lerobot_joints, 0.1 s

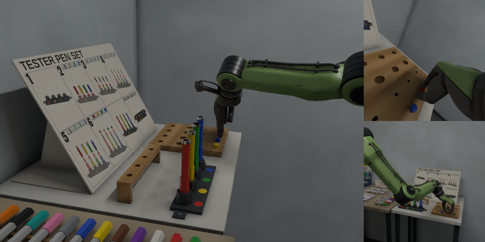R joints 8 38 81 -77 73, 462 -527 882, 1 -4 -100, 27 -96 4, 4, tips 15 33 124, 16 60 126, 6 44 74, -10 41 66. Torso joints 812. Camera 269 366 1208, 31 -90 -31, -94 -34 3
{"j1.pos": 8.0, "j2.pos": 37.7, "j3.pos": 80.8, "j4.pos": -77.3, "j5.pos": 72.8, "grip.pos": 4, "thumb_x.pos": 14.9, "thumb_y.pos": 33.1, "thumb_z.pos": 124.4, "index_x.pos": 15.6, "index_y.pos": 59.5, "index_z.pos": 125.7, "middle_x.pos": 6.3, "middle_y.pos": 44.0, "middle_z.pos": 73.9, "ring_x.pos": -9.8, "ring_y.pos": 40.7, "ring_z.pos": 66.1, "t1.pos": 811.8}

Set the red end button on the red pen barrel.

{"j1.pos": 8.0, "j2.pos": 37.7, "j3.pos": 80.8, "j4.pos": -77.3, "j5.pos": 72.8, "grip.pos": 0, "thumb_x.pos": 15.9, "thumb_y.pos": 39.1, "thumb_z.pos": 122.4, "index_x.pos": 16.6, "index_y.pos": 53.5, "index_z.pos": 123.7, "middle_x.pos": 6.3, "middle_y.pos": 44.0, "middle_z.pos": 70.9, "ring_x.pos": -9.8, "ring_y.pos": 40.7, "ring_z.pos": 63.1, "t1.pos": 811.8}
